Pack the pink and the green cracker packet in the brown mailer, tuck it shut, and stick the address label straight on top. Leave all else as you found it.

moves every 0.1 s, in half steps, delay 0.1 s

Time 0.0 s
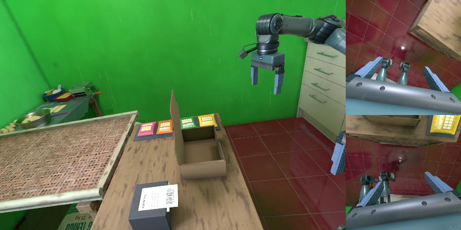C528 R574572412500600500474500597110e640536442 L570581300500600500474500596110e625537250

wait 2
B500498501
B500495503
B500492504
B500489505
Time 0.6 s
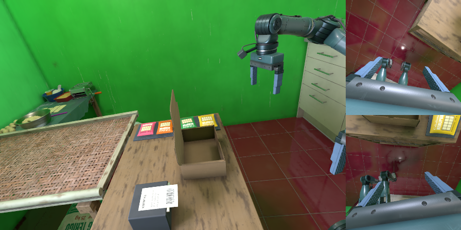C528 R573572412500600500473500596110e640536443 L570581301500600500473500596110e625537250

B500487506
B500485507
B500482509
B501480510
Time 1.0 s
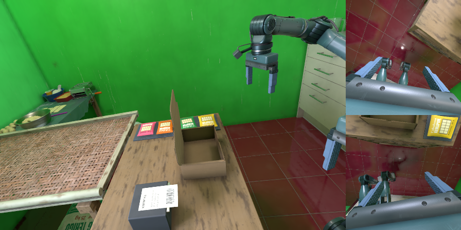C528 R570572416500600500471500596110e636536447 L569581304500600500471500596110e625537254

B501478511
B500476512
B500474513
B501472514
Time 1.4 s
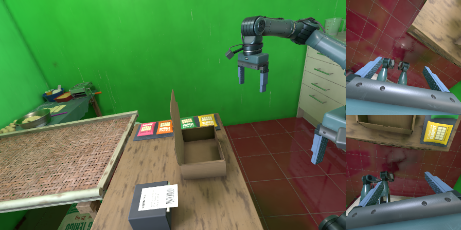C528 R564572421500600500468500595110e629536454 L567581309500600500468500595110e624537261

B501470514
B500468515
B500467516
B501466517
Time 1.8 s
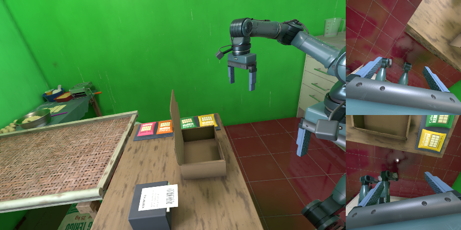C528 R557572427500600500465500594110e620536464 L564581316500600500464500593110e623537271

B501465518
B501463518
B501462519
B501461519
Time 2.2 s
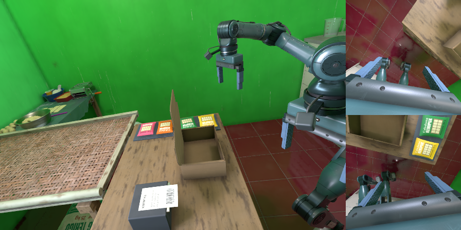C528 R546572436500600500459500591110e608536475 L560581325500600500459500591110e622537282

B501460519
B501460519
B501460520
B501460520
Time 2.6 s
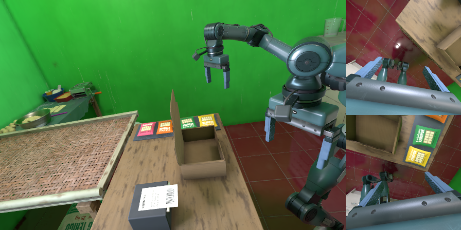C528 R536572443500600500454500589110e595536486 L556581333500600500454500589110e619537295

B501460520
B501460520
B501460520
B501461519
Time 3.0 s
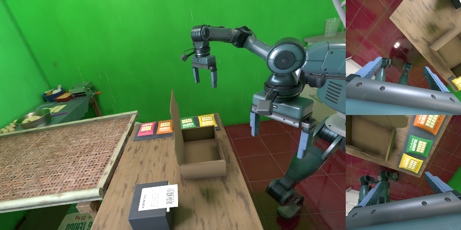C528 R523572451500600500448500586110e580536497 L550581342500600500448500586110e616537307

B501462519
B501463518
B501463518
B501464518
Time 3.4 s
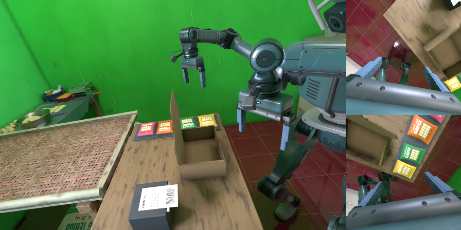C528 R512572456500600500444500583110e565536506 L545581349500600500444500583110e612537319

B500465517
B500467516
B501469515
B501470515
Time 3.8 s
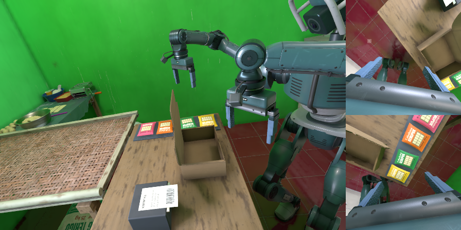C528 R500572462500600500439500580110e552536514 L539581357500600500439500579110e609537330

B501472514
B500474513
B500476512
B500478511
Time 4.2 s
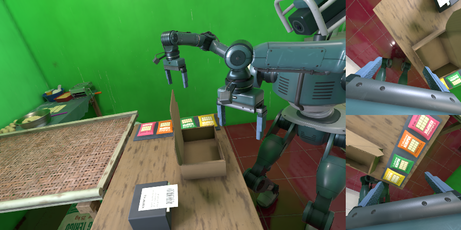C528 R491572465500600500436500577110e540536520 L534581362500600500436500577110e605537338

B501480510
B500483508
B500485507
B500487506
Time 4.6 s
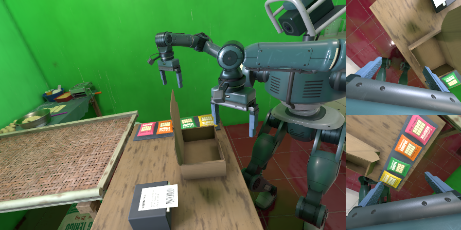C528 R485572467500600500434500575110e532536523 L531581366500600500434500575110e602537344

B500490505
B500492504
B500495503
hold
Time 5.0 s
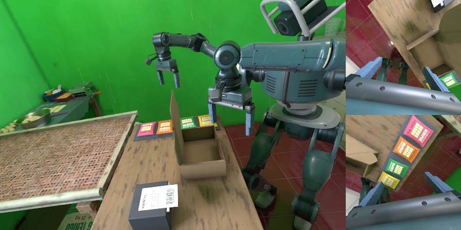C528 R482572468500600500433500574110e528536525 L529581367500600500433500574110e600537347

hold
R502502502500498500489
R504520509505492503500
R505542519511482504500e505516515
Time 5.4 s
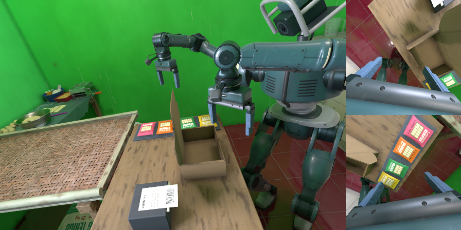C528 R482573469499600500432499573105e527536526 L529581367500600500433500574110e600537347

R515574526513466506500e507534527
R525596524511450504500e509550537
R532602507506438501500e506552532
R536598487503430495500e497550519
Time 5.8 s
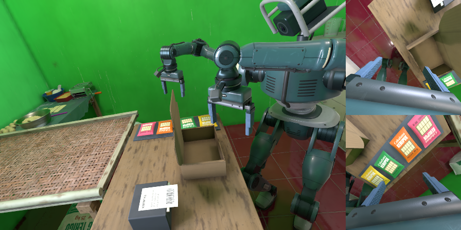C528 R486590474494600508414491550099e528544531 L529581367500600500433500574110e600537347

R539594471499428492500e487554508
R538590461492434489500e484552503
R530570464490450490500
R522546474492468491500
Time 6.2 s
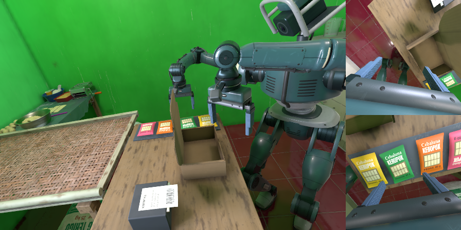C528 R494610467497600503400497502099e527555534 L529581367500600500433500574110e600537347

R512524486495484497500
hold
hold
hold
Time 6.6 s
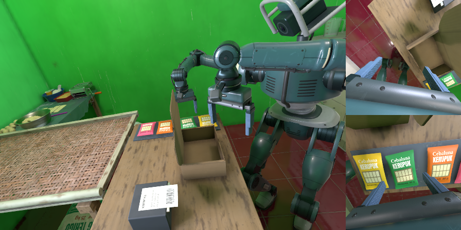C528 R496614465499600500400499491099e525558534 L529581367500600500433500574110e600537347

hold
R498500500
hold
R498500500
hold
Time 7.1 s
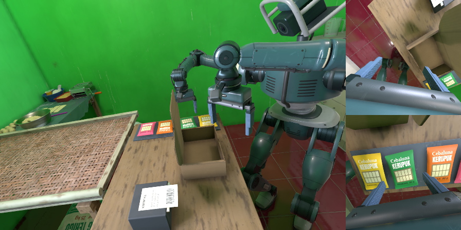C528 R495614465499600500400499492099e525558534 L529581367500600500433500574110e600537347

hold
hold
R500516500500500498500
R500532498
R500544498
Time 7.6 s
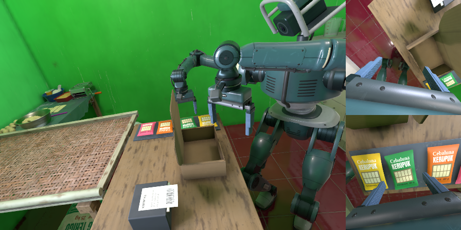C528 R495617465500600500400500492099e525559534 L529581367500600500433500574110e600537347

R500544498
R500538500
R500530500
R500526500
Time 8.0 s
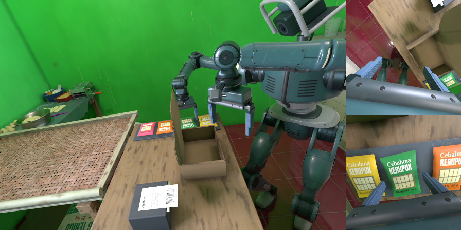C528 R495625464500600500400500492099e524561533 L529581367500600500433500574110e600537347

R502524500
R500514500
hold
hold
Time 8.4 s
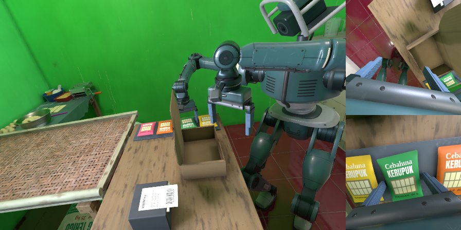C528 R495629464500600500400500492099e524563533 L529581367500600500433500574110e600537347

R500500500500500500497
R500500500500500500496
hold
R500500500500500500497
hold
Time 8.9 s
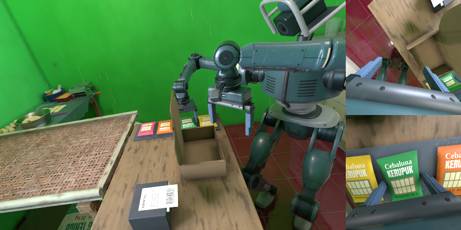C528 R495629464500600500400500492095e524563533 L529581367500600500433500574110e600537347

R500500500500500500497
hold
R500500500500500500497
hold
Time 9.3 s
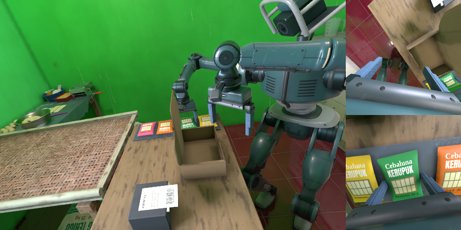C528 R495629464500600500400500492090e524563533 L529581367500600500433500574110e600537347

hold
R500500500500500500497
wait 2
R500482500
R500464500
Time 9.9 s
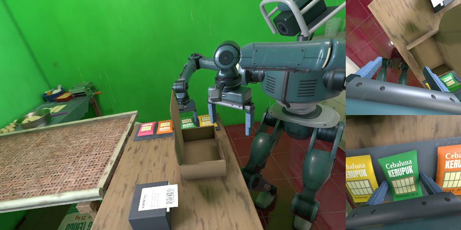C528 R495629464500600500400500492086e524563533 L529581367500600500433500574110e600537347

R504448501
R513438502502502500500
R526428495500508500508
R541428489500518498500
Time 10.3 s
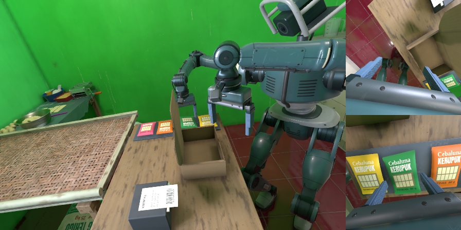C528 R496619465500600500400500492088e525559534 L529581367500600500433500574110e600537347

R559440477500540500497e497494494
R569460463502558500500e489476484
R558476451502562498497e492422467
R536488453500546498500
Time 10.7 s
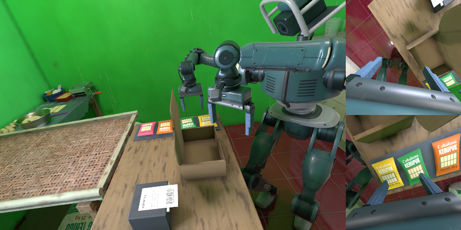C528 R508606460500600500402500520083e525555533 L529581367500600500433500574110e600537347

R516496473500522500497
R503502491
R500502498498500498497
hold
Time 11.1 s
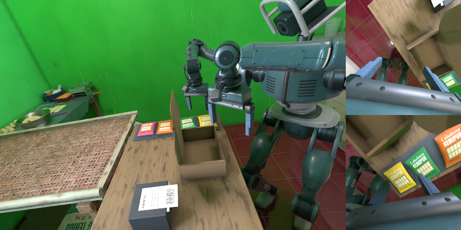C528 R513604453500600501408500540077e524542527 L529581367500600500433500574110e600537347

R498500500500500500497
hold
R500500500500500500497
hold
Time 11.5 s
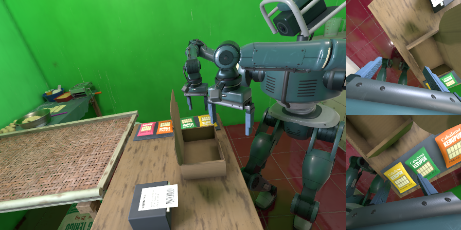C528 R513604453500600500408500540071e524543527 L529581367500600500433500574110e600537347

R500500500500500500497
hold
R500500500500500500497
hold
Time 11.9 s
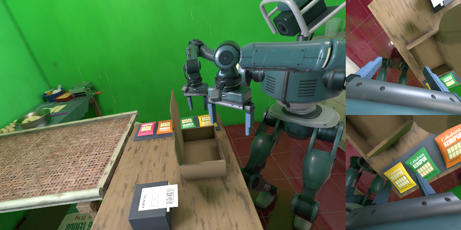C528 R513604453500600500408500540065e524543527 L529581367500600500433500574110e600537347

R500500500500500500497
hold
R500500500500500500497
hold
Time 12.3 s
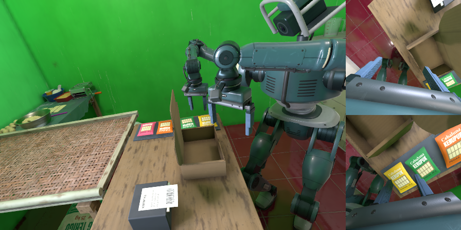C528 R513604453500600500408500540059e524543527 L529581367500600500433500574110e600537347

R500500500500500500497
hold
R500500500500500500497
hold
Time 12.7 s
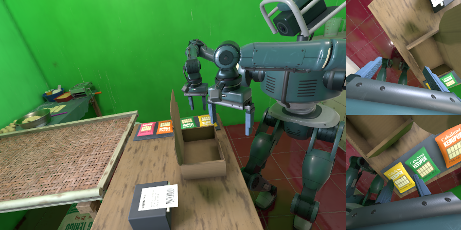C528 R513604453500600500408500540053e524543527 L529581367500600500433500574110e600537347

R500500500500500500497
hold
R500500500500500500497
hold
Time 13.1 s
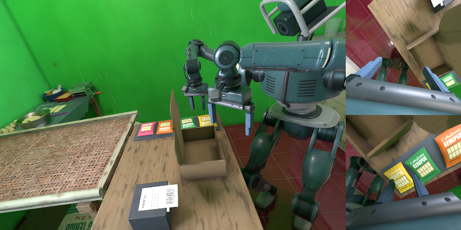C528 R513604453500600500408500540047e524543527 L529581367500600500433500574110e600537347

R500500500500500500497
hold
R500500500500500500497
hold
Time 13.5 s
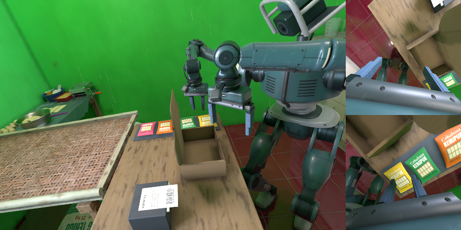C528 R513604453500600500408500540041e524543527 L529581367500600500433500574110e600537347

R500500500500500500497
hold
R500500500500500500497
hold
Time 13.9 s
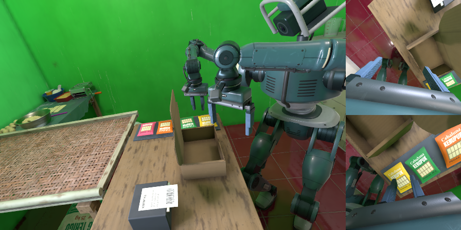C528 R513605453500600500408500540035e524543527 L529581367500600500433500574110e600537347

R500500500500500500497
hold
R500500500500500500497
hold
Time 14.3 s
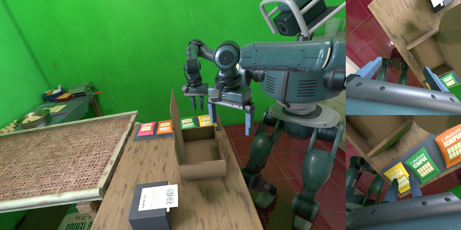C528 R513605453500600500408500540029e524543527 L529581367500600500433500574110e600537347

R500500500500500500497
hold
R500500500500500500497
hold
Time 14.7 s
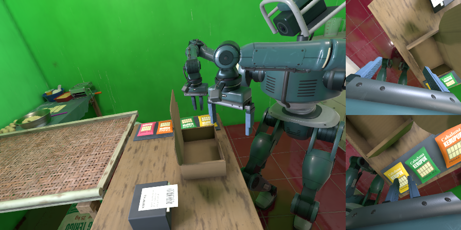C528 R513605453500600500408500540023e524543527 L529581367500600500433500574110e600537347

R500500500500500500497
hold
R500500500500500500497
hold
